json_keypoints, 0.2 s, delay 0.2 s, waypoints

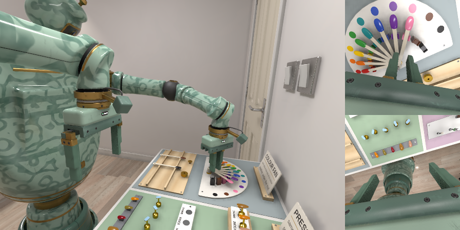R 386 -141 180, 0 0 -100, 0 -100 0, 110. L 610 175 43, -1 0 -100, -62 -78 0, 18. Base. Camera 653 -420 366, -32 92 -23, 94 34 2
{"right": {"points": [385.9, -140.9, 299.6, 385.7, -75.9, 179.6, 385.7, -205.9, 179.6]}, "left": {"points": [610.3, 175.3, 162.5, 597.8, 160.5, 42.6, 621.6, 190.3, 42.5]}, "base": [0.0, 0.0, 0.000]}

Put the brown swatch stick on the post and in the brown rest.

{"right": {"points": [385.5, -140.8, 300.3, 385.4, -75.9, 180.3, 385.4, -205.9, 180.3]}, "left": {"points": [538.8, 203.7, 184.5, 530.0, 186.9, 64.5, 547.5, 220.8, 64.5]}, "base": [0.3, -0.5, 0.001]}
